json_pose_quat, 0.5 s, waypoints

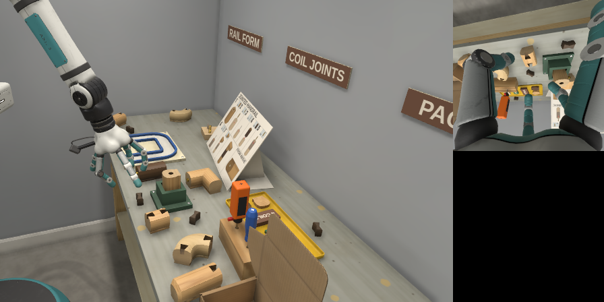R 567 -6 991, 30 5 -95, 60 76 23, 82, tips 0 -50 147, 113 -36 129, 29 39 147, -28 39 147, -113 -36 129. Base. Camera 799 -880 1520, 6 89 -45, 100 -3 7
{"arm": {"position": [0.567, -0.006, 0.991], "rotation": [0.137, 0.337, 0.929, 0.075], "gripper": 0.082, "thumb": [0.000, -0.050, 0.147], "index": [0.113, -0.036, 0.129], "middle": [0.029, 0.039, 0.147], "ring": [-0.028, 0.039, 0.147], "little": [-0.113, -0.036, 0.129]}, "base": [0.000, 0.000, 0.000]}

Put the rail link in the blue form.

{"arm": {"position": [0.604, 0.018, 0.944], "rotation": [0.135, -0.006, 0.991, -0.016], "gripper": 0.081, "thumb": [0.000, -0.048, 0.147], "index": [0.113, -0.036, 0.130], "middle": [0.029, 0.039, 0.146], "ring": [-0.028, 0.039, 0.146], "little": [-0.113, -0.036, 0.130]}}
